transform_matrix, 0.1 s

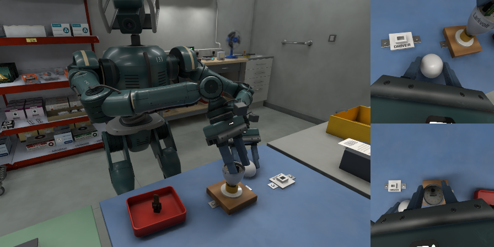R 634 35 116, 52 9 -85, 17 -98 1, 44. L 557 156 27, 65 -31 -70, -42 -91 0, 55. Base. Camera 964 -322 431, -79 47 -39, 52 86 0
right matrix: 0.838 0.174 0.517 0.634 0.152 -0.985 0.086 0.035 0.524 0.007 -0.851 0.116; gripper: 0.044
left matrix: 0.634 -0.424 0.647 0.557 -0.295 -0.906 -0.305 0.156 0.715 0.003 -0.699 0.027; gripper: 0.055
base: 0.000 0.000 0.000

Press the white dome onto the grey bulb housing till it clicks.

right matrix: 0.838 0.175 0.517 0.634 0.152 -0.985 0.086 0.035 0.524 0.007 -0.852 0.116
left matrix: 0.634 -0.425 0.646 0.557 -0.295 -0.905 -0.306 0.156 0.715 0.004 -0.700 0.027; gripper: 0.045
